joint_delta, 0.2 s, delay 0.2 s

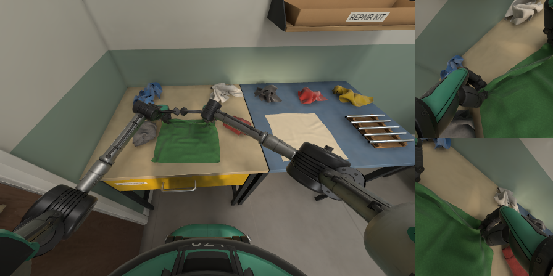R joints 57 12 -66 72 13 -65 61, 619 1 794, 10 0 -99, 99 -1 10, 0, tips 15 48 121, 21 56 126, 4 53 124, -13 50 122, -27 52 109. L joints 33 25 -28 86 15 -61 28, 618 200 794, 10 -1 -99, -99 -1 -10, 0, tips 15 -48 121, 22 -58 126, 4 -55 125, -13 -51 122, -28 -53 109. Torso joints 255. Base. Head 0 46. Camera 127 0 1300, 61 0 -79, 0 -100 0

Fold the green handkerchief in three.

R493523499554474490515501t503519490i499483493m500495498r500500500l500500500 L477515508549480503516500t504482491i498519492m501508497r500500500l500500500 B500500500
